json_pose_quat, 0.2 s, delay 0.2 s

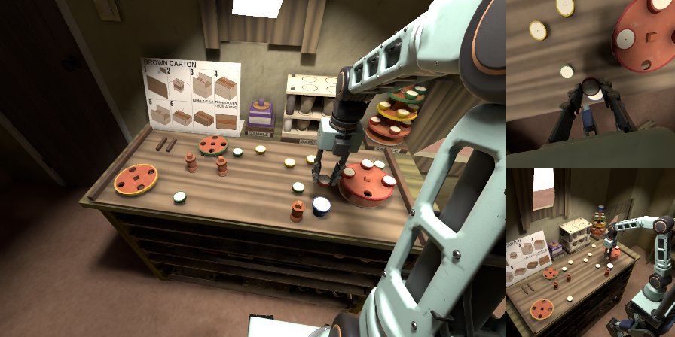R 465 -3 128, 0 0 -100, 0 -100 0, 38. Base. Head 8 45. Camera 1 146 605, 70 10 -71, 14 -99 0
{"arm": {"position": [0.465, -0.003, 0.128], "rotation": [0.001, -1.000, -0.002, 0.002], "gripper": 0.038}, "base": [0.000, 0.000, 0.000], "head": [0.136, 0.786]}

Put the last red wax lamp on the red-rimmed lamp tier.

{"arm": {"position": [0.468, -0.097, 0.133], "rotation": [-0.004, -1.000, 0.006, 0.000], "gripper": 0.028}, "head": [0.137, 0.788]}
